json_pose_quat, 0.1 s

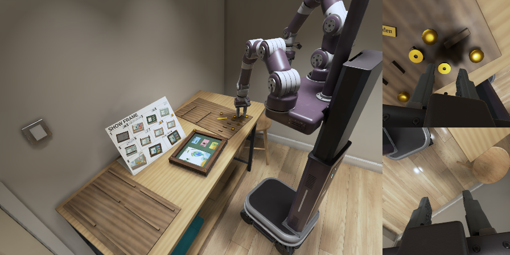R 314 -269 317, 1 0 -100, 98 -18 1, 50. L 412 6 59, 1 0 -100, -59 -80 0, 36. Base. Camera -336 969 870, 65 -46 -60, -63 -77 -9
{"right": {"position": [0.314, -0.269, 0.317], "rotation": [0.001, 0.768, 0.641, 0.004], "gripper": 0.050}, "left": {"position": [0.412, 0.006, 0.059], "rotation": [0.000, 0.950, -0.313, 0.004], "gripper": 0.036}, "base": [0.000, 0.000, 0.000]}

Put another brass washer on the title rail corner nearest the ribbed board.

{"left": {"position": [0.408, 0.008, 0.052]}}
